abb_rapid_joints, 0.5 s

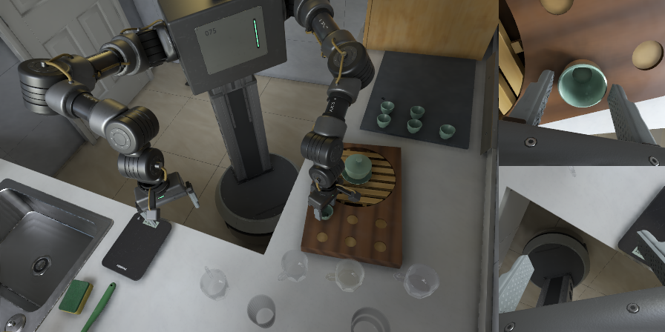R joints 120 38 -124 95 -73 22 143, 550 -344 296, 0 0 -100, 0 -100 0, 110. L joints 88 -1 -118 58 -65 12 -3, 606 71 81, 0 0 -100, 42 -91 0, 58. Torso joints 779. Base. Camera 1067 -204 1010, -62 10 -78, 35 92 -16
T_ROB_R: MoveAbsJ [120.1,38.0,-124.2,95.2,-73.3,21.9,143.4], vmax, fine, tool0;
T_ROB_R: g_MoveTo 110.0;
T_ROB_L: MoveAbsJ [87.7,-1.3,-117.8,57.5,-65.0,12.3,-3.3], vmax, fine, tool0;
T_ROB_L: g_MoveTo 58.3;
Set_torso [779.4];
Set_base [0.0,0.0,0.0];

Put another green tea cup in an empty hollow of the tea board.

T_ROB_R: MoveAbsJ [120.2,37.9,-124.2,95.2,-73.4,21.9,143.5], vmax, fine, tool0;
T_ROB_L: MoveAbsJ [98.7,8.9,-113.0,76.8,-70.8,13.2,3.0], vmax, fine, tool0;
T_ROB_L: g_MoveTo 62.3;
